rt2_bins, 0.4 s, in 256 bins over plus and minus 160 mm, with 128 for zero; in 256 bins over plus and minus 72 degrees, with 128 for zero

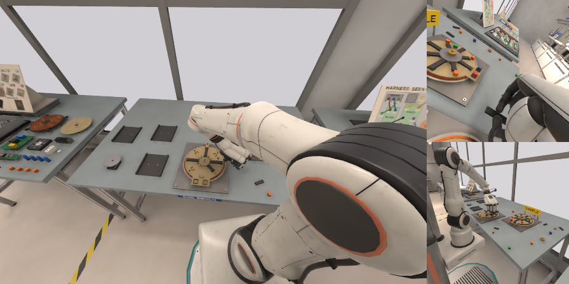R 389 -11 76, 1 -3 -100, -32 -95 2, 1, tips 24 50 154, 26 80 157, 9 64 89, -14 61 79, -31 59 72. Base. Head -8 47. Camera 20 146 631, 68 -10 -73, -14 -99 0

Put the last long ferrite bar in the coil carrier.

0 126 212 114 128 128 131 255 128 128 128 128 128 128 128 128 128 128 128 128 128 128 128 128 128 128 128 128
